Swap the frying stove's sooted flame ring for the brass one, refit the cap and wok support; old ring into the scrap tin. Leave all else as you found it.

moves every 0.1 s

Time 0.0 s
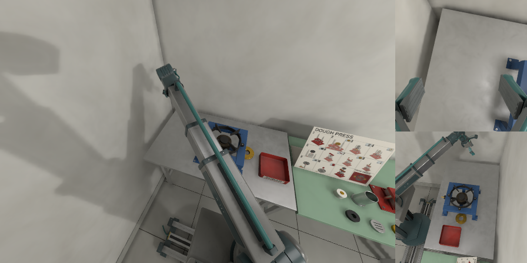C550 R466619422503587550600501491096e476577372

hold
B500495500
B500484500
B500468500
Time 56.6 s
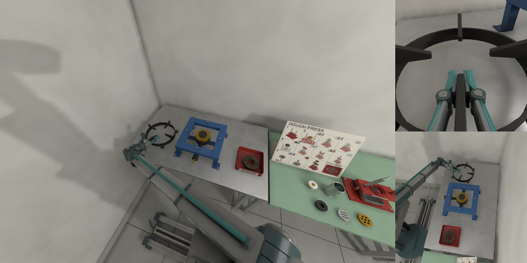C550 R424699406549528582586500449007e415677344

hold
hold
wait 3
R500497499503500499500
R502490499503501499500
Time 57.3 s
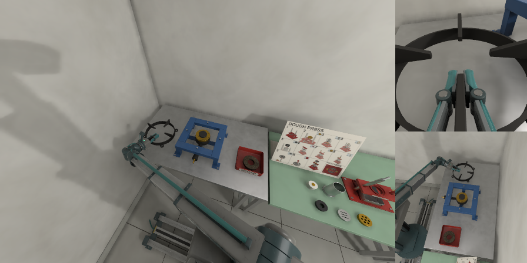C550 R424697406550527582586500449007e415674344

R505478499503503499500
R510460498502506499500
R517444497502509499500
R525436495502512499500
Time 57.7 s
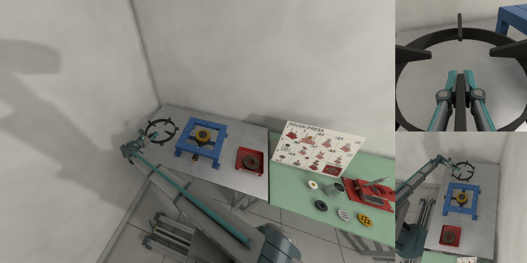C550 R426690406553527581584500445007e415667345

R535434494503514499500
R546442492503515499500
R557453491502515499500
R565469489502514499500
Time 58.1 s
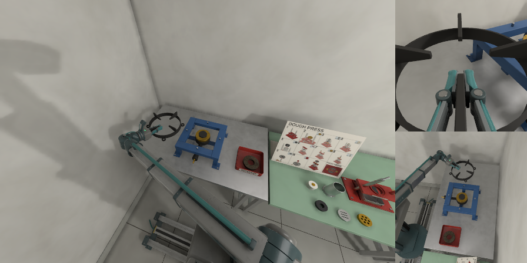C550 R439670404565527571573501432007e421651348

R571483488502514499500
R574495488502513498500
R575503488501513498500
R574507488501512498500
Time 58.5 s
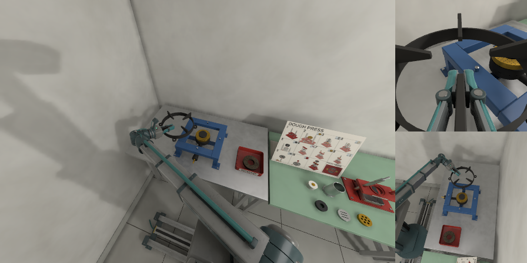C550 R461667401575527560563501422007e437648349

R574509488501512499500
R574509488501512499500
R574510488501512499500
R568509488501512498500
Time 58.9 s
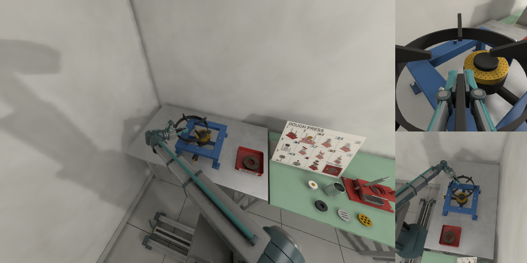C550 R484670397582528550552501415007e454650350

R557508489501510498500
R540505492501507498500
R523502495
hold
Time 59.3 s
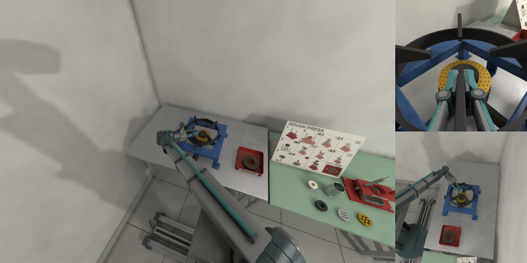C550 R500673394586528542544501410007e466653351

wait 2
R500498500
hold
R500500500501500497500
R500504500
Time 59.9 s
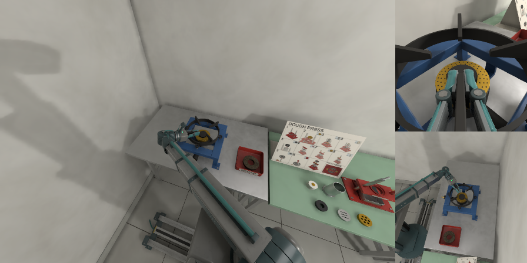C550 R500674394586528542544501410007e466653351

R500508499
R500511499500500498500
R500512499
R500512499
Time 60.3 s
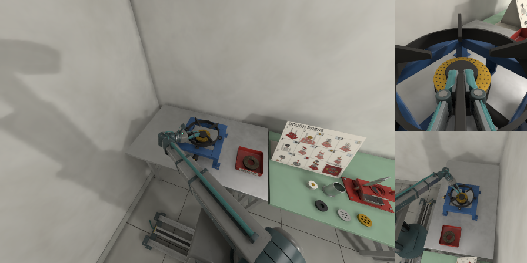C550 R501677394586528542544500410007e466656351

R500510499
R500506500
hold
hold
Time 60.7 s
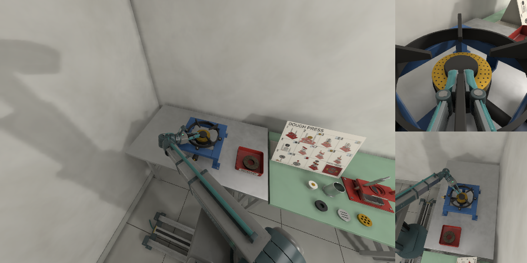C550 R501680394587528542544500410007e466659351

R500501500499500501521
hold
hold
hold
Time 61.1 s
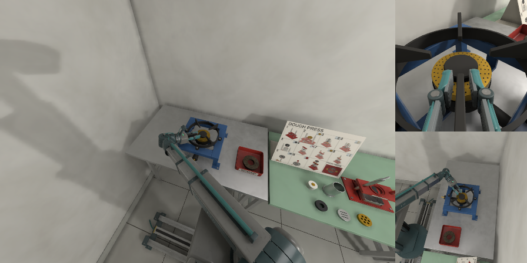C550 R500680395586529542544500410028e466658351

R500501500
hold
R500499500
R498489499
R496476498
R493461496
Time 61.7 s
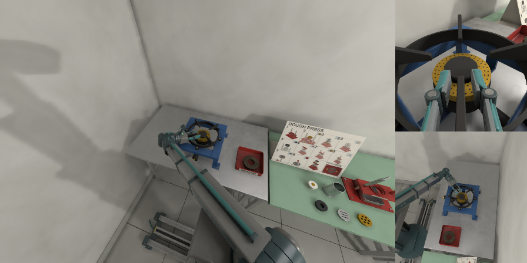C550 R500678394586529542544499410028e466656351

R490452495499500502540
R483447492497500506540
R477444489495500511540
R470443486493500516540
